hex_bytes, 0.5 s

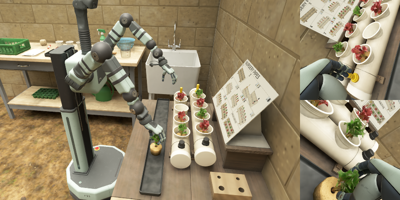R 34 695 811, 1 100 1, 93 0 -37, 30, tips 12 20 104, 18 64 105, 3 62 105, -11 58 102. L 128 595 1297, 0 100 0, -85 0 53, 70, tips 12 2 105, 18 -80 106, 4 -81 106, -10 -81 102. Base. Camera 796, 0 50 87, 100 0 0

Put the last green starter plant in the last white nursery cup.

A4F77031880F7E5757CFC8008008008008008008008008008008008008028077FC800800800241800800800800800800800800800800800800800800800
